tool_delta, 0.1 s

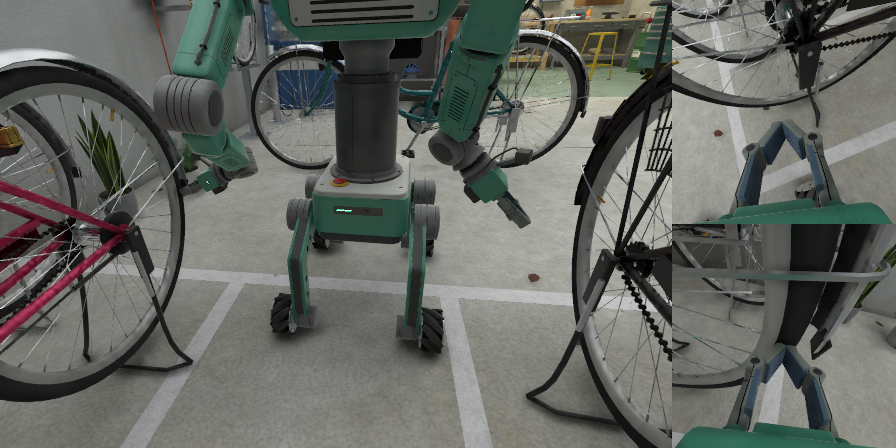R -471 395 973, -90 42 11, 12 0 99, 0. L 367 340 623, 66 71 -25, -36 0 -93, 0. Base. Camera 724, -2 47 88, 100 3 0

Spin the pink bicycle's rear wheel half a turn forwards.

R526502492500505500500 L500500500500500500501 B500500500
